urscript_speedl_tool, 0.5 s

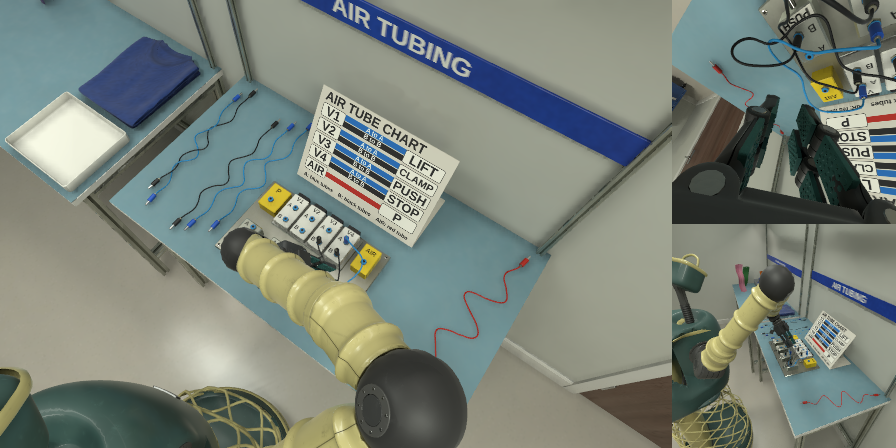R -32 967 334, 64 77 4, -7 1 100, 23. Base. Camera 1191, 0 90 43, 100 0 0

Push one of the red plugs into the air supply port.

speedl(in_tool([-0.139, -0.042, 0.068, -0.22, -0.18, -1.14]), a=5)
rq_move(204)
set_base([0.000, 0.000, 0.000])
